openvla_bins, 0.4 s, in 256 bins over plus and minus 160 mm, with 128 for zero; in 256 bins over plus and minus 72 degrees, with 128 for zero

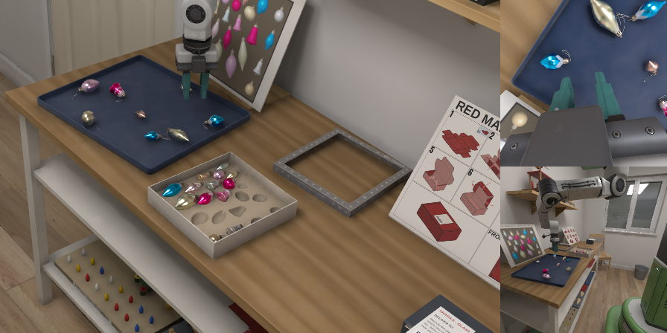R -136 -182 1923, -8 81 58, -98 5 -21, 32. Base. Camera 1087, 9 -81 -59

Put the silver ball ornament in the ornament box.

108 80 197 130 106 112 86 128 128 128
